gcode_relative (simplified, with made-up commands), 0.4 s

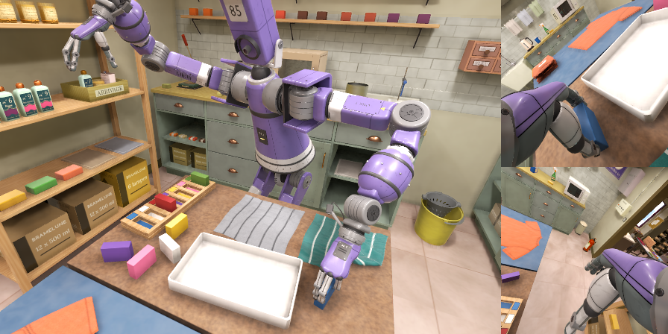R 552 -247 1319, 0 0 -100, 100 0 0, 96, tips 15 -12 123, 21 106 124, 4 106 125, -13 107 122. L 314 516 847, 0 1 -100, -99 -14 0, 74, tips 15 -4 125, 24 -93 126, 6 -93 125, -10 -41 58. Base. Camera 818 714 1449, -63 -63 -46, -72 69 4

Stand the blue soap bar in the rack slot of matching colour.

T2 G91 G1 X5.5 Y-13.1 Z36.4 A0.0 B0.0 C-2.0 S59.1
T2 M100 (ring) 0.0 -0.8 -1.6
